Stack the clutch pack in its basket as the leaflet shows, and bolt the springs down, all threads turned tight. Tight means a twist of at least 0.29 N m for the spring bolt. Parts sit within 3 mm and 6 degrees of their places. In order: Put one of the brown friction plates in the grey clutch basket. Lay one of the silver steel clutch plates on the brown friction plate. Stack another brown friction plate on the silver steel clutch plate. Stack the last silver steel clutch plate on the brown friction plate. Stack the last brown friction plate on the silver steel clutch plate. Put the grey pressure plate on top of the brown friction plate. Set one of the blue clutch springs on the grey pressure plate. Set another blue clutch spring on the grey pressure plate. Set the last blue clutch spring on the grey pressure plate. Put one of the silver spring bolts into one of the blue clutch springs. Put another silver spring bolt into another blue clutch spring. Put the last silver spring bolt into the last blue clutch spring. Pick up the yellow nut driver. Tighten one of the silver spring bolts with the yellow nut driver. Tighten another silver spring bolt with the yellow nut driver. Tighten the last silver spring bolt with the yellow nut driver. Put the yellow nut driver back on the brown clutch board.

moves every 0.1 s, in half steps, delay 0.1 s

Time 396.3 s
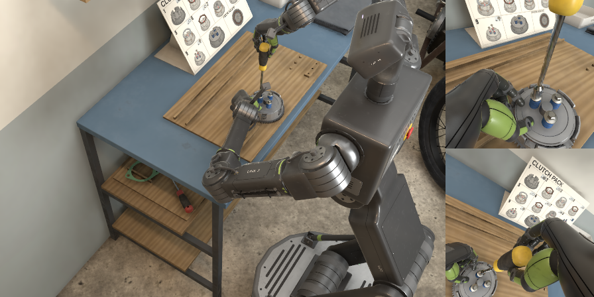C551 R535788583499600500439500579023t515528624i521567626m504565625r487559622l472561609e614729606 L532842577552576540560501420010t519472624i517437625m507456573r490459565l479461559e502800464

R501498497499612498500e395462458
R501500497499610498500t502509498i500493498m500497499e410446446
R501498497499612498500t500502500i500499500m500499500e421458449
R501498497499578498500t500498500i500502500m500502500r500502500l500502500
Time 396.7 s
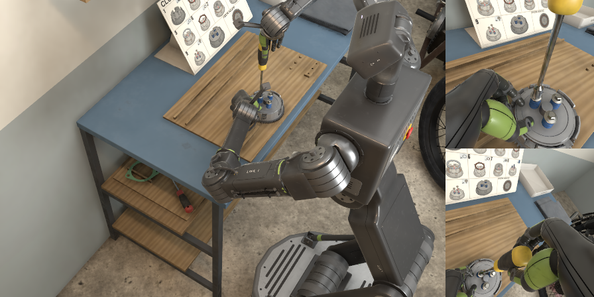C551 R535788583499600501527500596024t515527624i522567626m504565625r487559622l472561609e589719595 L532842577552576540560502420010t519472624i517437625m507456573r490459565l479461559e502800464

R501498497499494498500t500497500i500504500m500504500r500504500l500504500
R502500499499422498500t500493500i500508500m500509500r500512500l499512500
R504498499500392500500t501489500i500511499m500512500r500516500l500513501
R503498497502388499500t501492500i499508499m500509500l500513500e588510535
